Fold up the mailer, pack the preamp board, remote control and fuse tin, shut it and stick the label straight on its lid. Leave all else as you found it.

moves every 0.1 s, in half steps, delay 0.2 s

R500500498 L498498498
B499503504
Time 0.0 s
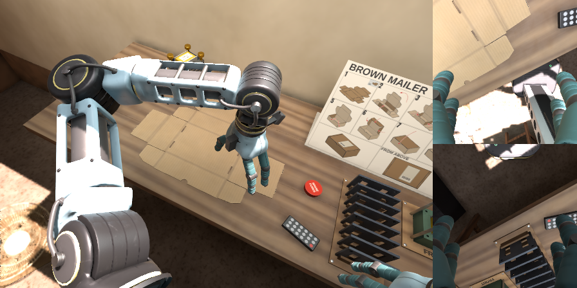C554 R578622252500600500445500584112t519434631i519566631m481566631r481434631e578540180 L521620321500600500555500416112t519566631i519434631m481434631r481566631e446577331

B497510515
R496498498 L498500498 B494520529
B491530544
B488539556
B485545566
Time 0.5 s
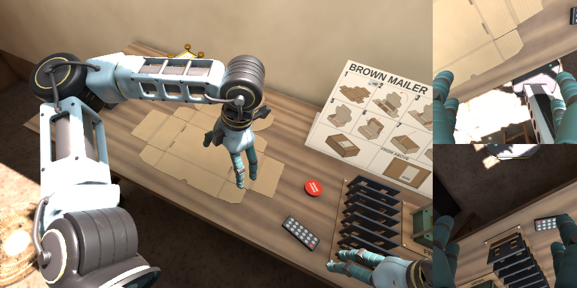C554 R569622262499600500439500579112t519434631i519566631m481566631r481434631e574540191 L507619328499600500561501421112t519566631i519434631m481434631r481566631e431577333

B483550573
B482552577
B482552577
B483550574
B485546568
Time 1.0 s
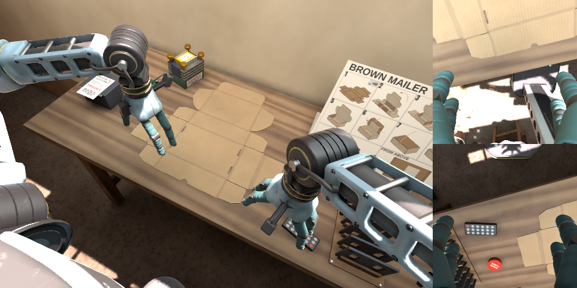C554 R529622298500600499421500561112t519434631i519566631m481566631r481434631e553540230 L453620345500600500579500439112t519566631i519434631m481434631r481566631e379578330

B487540559
B490532547
B493523534
B496512519
hold
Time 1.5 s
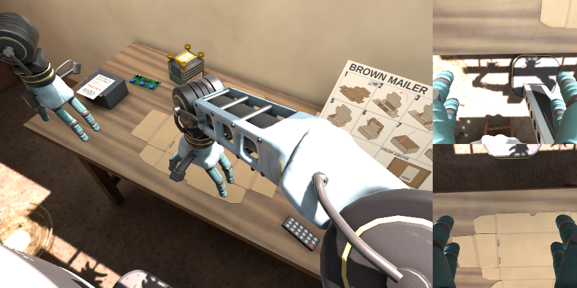C554 R494622317500600499410501544112t519434631i519566631m481566631r481434631e532540255 L410620348500600500590499456112t519566631i519434631m481434631r481566631e341577319

hold
hold
hold
hold
hold
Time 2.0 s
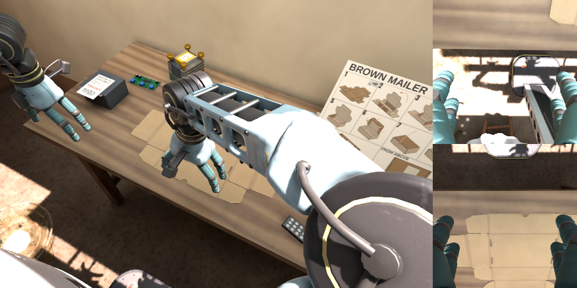C554 R493622318500600499410500543112t519434631i519566631m481566631r481434631e530540256 L409620348500600500590500457112t519566631i519434631m481434631r481566631e339577318

hold
hold
R547514520510500495500t500506500i500494500m500494500r500506500 L536516533510500495500t500494500i500506500m500506500r500494500
R589530543523500490500t500512500i500488500m500488500r500512500 L565532571523500490500t500488500i500512500m500512500r500488500
R625542562531500484500t500512500 L592546602531500484500t500488500i500512500m500512500r500488500
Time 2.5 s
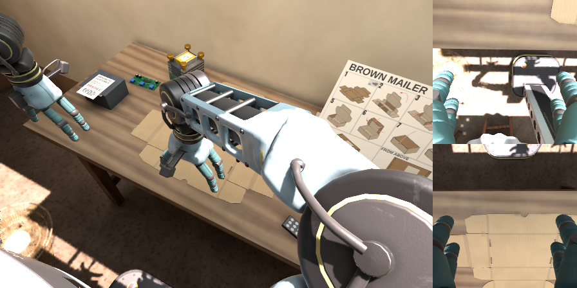C554 R494622318501600500410500543112t519435631i519565631m481565631r481435631e530540256 L409620349501600501590500457112t519565631i519435631m481435631r481565631e339577319

R641548569535500483500t500511500i500489500m500489500r500511500e551538492 L605550613535502483500t500489500i500511500m500511500r500489500e566476549
R643548570535500483500t500511500i500489500m500489500r500511500e571562494 L607552615538502481500t500489500i500511500m500511500r500489500e570480550
R643548570535502483500t500511500i500489500m500489500r500511500e585586493 L605552615538502481500t500489500i500511500m500511500r500489500
R643548570538502481500t500511500i500489500m500489500r500511500e587600491 L603552613538502481500t500489500i500511500m500511500r500489500
R643550570538502481500t500511500i500489500m500489500r500510500e581612488 L603552615538500481500t500489500i500511500m500511500r500489500
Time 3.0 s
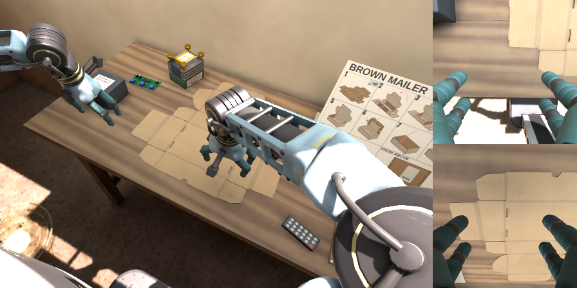C554 R520631333510597522410500543076t519455631i519547632m481547632r481453632e542549255 L429630372510597522590500456077t519546631i519453631m481453631r481547631e353572329

R643550570538502481500t500511500i500489500m500489500r500511500e571618488 L603552615538500481500t500489500i500511500m500511500r500489500
R641550567536502481500t500511500i500489500m500489500r500511500e555610488 L601552612538502481500t500489500i500511500m500511500r500489500
R628544558533502483500t500505500i500490500m500490500r500510500e537590493 L592546600536502481500t500495500i500510500m500510500r500490500
R607536547527502484500t500504499i500495499m500495499r500505499e524574496 L576538580529502484500t500496500i500505500m500505500r500495500
R568522529519502489500t500504499i500496499m500496499r500504499 L548522550521502488500t500496499i500504499m500504499r500496499
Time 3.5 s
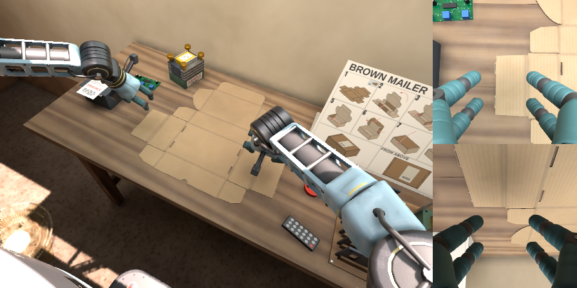C554 R549642349521587544410500544046t519470632i519532632m481532632r481468632e555571253 L450641396521587544590501456046t519530631i519468632m481468632r481532632e371574338

Rt500509498i500489497m500489497r500512497 L524510524t500490498i500513497m500513497r500487497
R512502503t500502499i500495499m500495499r500505499 Lt500499500i500502500m500502500r500498500
Rt500497501i500501501m500501501r500499501 Lt500503500
Rt500495501 Lt500505501
Ri500504501m500504501r500496501
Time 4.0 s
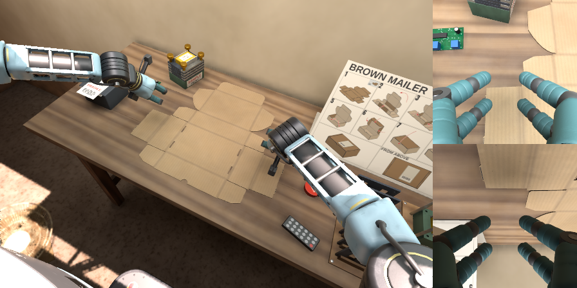C554 R557644353525582551410500544034t519475630i519524630m481524630r481476630e557577252 L456644403525582551590500455035t519526631i519475631m481475631r481525631e377577340

R503514508 L503514508
R510538527502498500500 L510540525i500499500m500499500
R517564543 L517566541500498500500
R522580554 L520582552
R520580548 L518582548
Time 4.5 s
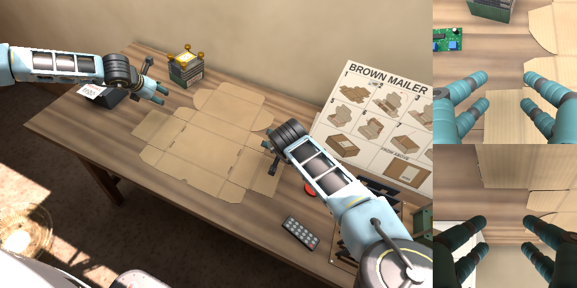C554 R559649356525582551410500544040t519472631i519528631m481528631r481472631e556580256 L457649406525582551590500456040t519528631i519472631m481472631r481527631e380580341

R515570535 L511572533
R509556519 L507556519
R503544508 L502544506
R498530496 L498530496
R491518485 L493518485
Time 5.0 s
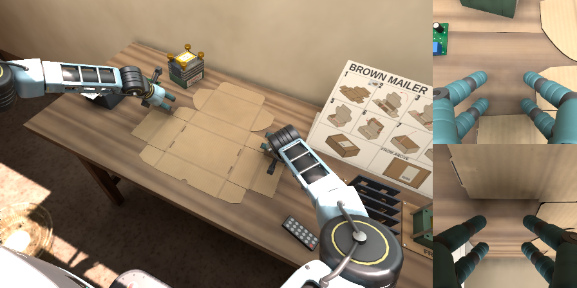C554 R562663364525582551410500544040t519472631i519528631m481528631r481472631e551589264 L460663413525582551590500456040t519528631i519472631m481472631r481527631e389589342

R484508469 L484512469r500501500
R478508454 L476512454
R471508439e530500454 L469512439
R464510427e535510443 L462510427
R458510418e537516437 L456510416
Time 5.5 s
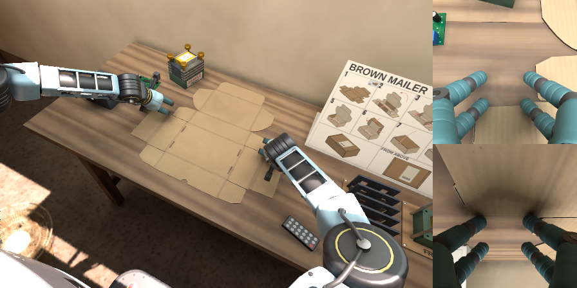C554 R559665358525581552410500544040t518472631i519528631m481528631r481472631e554588260 L457664408526581552590500456040t519528631i519472631m481472631r481527631e384587342

R457510412t501500501e533516432 L455510412m500499500r500502500e441486489
R455510412e529522432 L455512410e462492493
R457510410e525520432 L455512410e445494486
R457510410 L455512408e439510483
R457510410i500501501 L453510408m500499501r500502501e433522479
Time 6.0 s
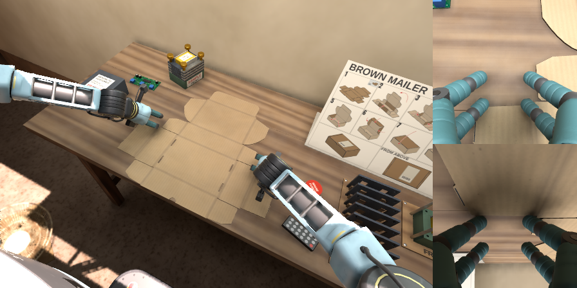C554 R551664341525581553410500544039t518472631i519527631m481528631r481472631e561591246 L449664391525581553590500456040t519528631i519472631m481472631r481528630e371584340

R458510416 L456510416e441522479
R462510427t502499500e510522447 L462510427m500498501e453518480
R471510441i500502501e507522456 L469510441
R478510454e505522466 L476512454r500501501
R486500469 L484502469
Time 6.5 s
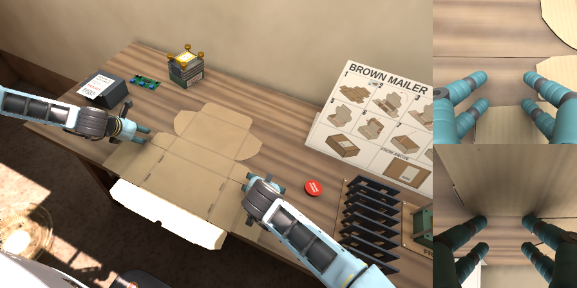C554 R543664326525581553410500544039t519472631i519527631m481528631r481472631e564593234 L441664375526581552590500456040t519528631i519472631m481472631r481528631e359587335

R491478481i500502500 L491488481
R483452493494486500500 L493464483494500500500m500499501
R460424497484464495500t500499500 L494434475490502497500
R432422495475438490500t499500500i500499500 L486426453478504494500m500501500
R410440493465420487500e495456534 L478446424466506493500r500499500
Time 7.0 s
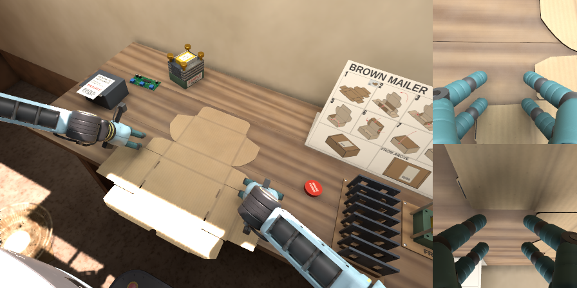C554 R540659322522583551407502538041t520472631i519529631m481528631r481472631e565592230 L440660370526583550590499456040t519528631i519472631m481471632r481529632e355586333

R398462492461408487500 L472472401455510490500
R392476493459404487500 L471488391449512488500
R390482493459402487500 L469496385447512486500
R388482493459400487500 L469498383447512486500
R388482491457400487500e458472605 L469498383445512488500
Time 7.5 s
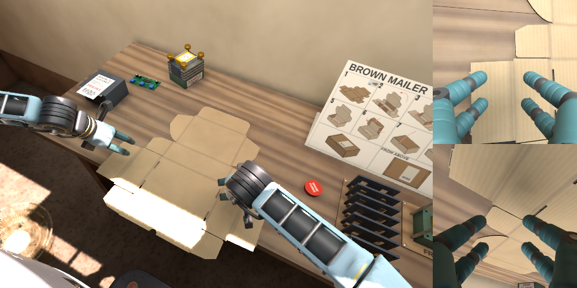C554 R520650320504593536404513476040t519472631i519528631m481528631r481472631e563585240 L435653352534591524586479454040t519528631i519472631m481471631r481528632e343585324

R388484491457400487500e447472610 L469500383445512488500
R394484492461408487500e439476608 L471500389447510488500
R404486492465416489500e436480597 L474500398453510488500
R426490494473436492500e446492576 L480500420463508491500
R456494495e466494543
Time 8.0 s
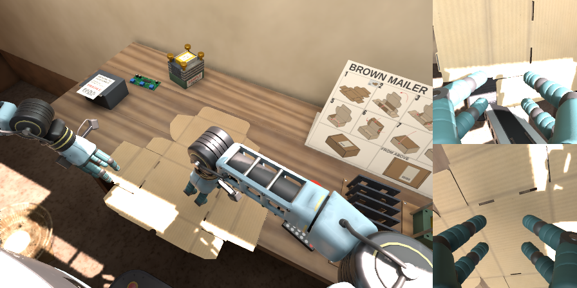C554 R498647318499600508442505419040t519472631i519528631m481528631r481472631e552579261 L429653329543589489580456459040t519528631i519472631m481471631r481528632e333590313

Re484498519 L496498476
hold
R500500498500498500500
R500498498
hold
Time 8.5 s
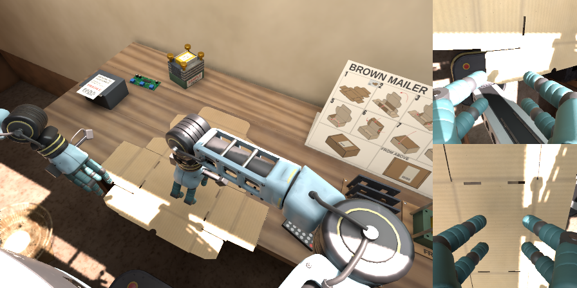C554 R493647318500600500456500410040t519472631i519528631m481528631r481472631e548578266 L428653322545587479578450462040t519528631i519472631m481471631r481528632e332592310

hold
hold
hold
R502500496
L500500496
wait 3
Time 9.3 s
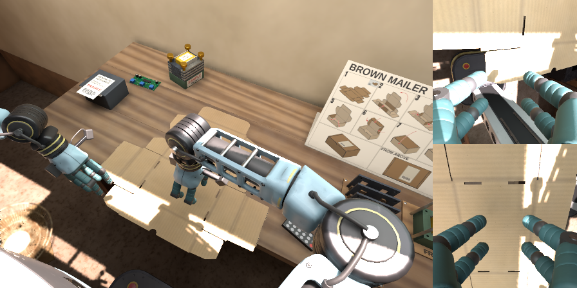C554 R493647318500600500457500410040t519472631i519528631m481528631r481472631e548578266 L428653322545587479578450462040t519528631i519472631m481471631r481528632e332592310

R496530504t500495500i500506500m500505500r500495500 L502530500
R491560509t500483500i500518500m500517500r500483500 L504562502
R489584515t500481500i500519500m500519500r500481500 L506588504
R489590515 L506592504500498500500
R491578509502498500500 L510568499
R496562504 L517538491
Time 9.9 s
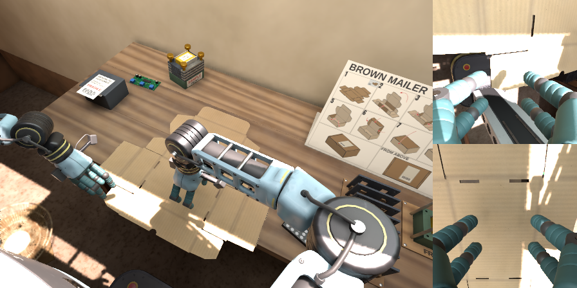C554 R491656320500600500457500410072t519455632i519543632m481543631r481457632e546584270 L428663323545587478578450462040t519528631i519472631m481471631r481528632e335592314

R498542500 L532510480
R500528498 L544492475
R500516498 L544470475
L536452479
Ri500501500 L529436482
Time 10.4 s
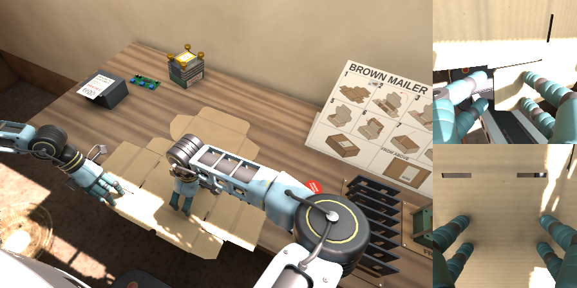C554 R490666321500600500457500410079t519452631i519548631m481548631r481452631e544588272 L434669321545587479578450463040t519528631i519472631m481471631r481528632e340592321

L529430484
L538434481
L546442478
Rt499500500m500501500 L557454470m500502499
Rr500499500 L563466469i500502499
